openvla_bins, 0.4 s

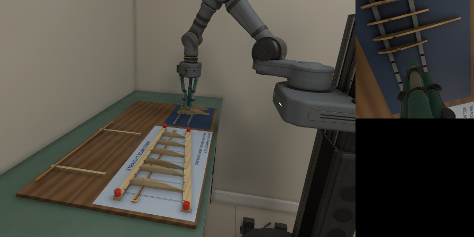R 50 -67 1223, -4 94 33, 95 -7 31, 18. Base. Camera 1224, 4 -94 -34

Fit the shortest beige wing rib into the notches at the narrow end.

133 130 151 128 128 128 37 128 128 128
